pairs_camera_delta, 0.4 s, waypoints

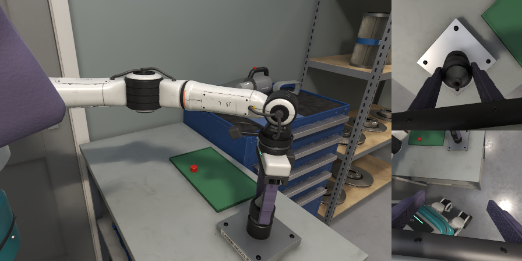R -82 -53 102, 9 64 76, 49 64 -60, 128. L 160 188 633, -4 90 43, 8 -43 90, 58. Base. Camera 533, 4 -90 -43

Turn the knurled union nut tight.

R: position x=+0 y=+0 z=+0 | L: position x=+0 y=+0 z=+0 rotation rx=+0.0 ry=+0.4 rz=+0.2 grip=+11 | base forward=+0 left=+0 turn_left=+0.0
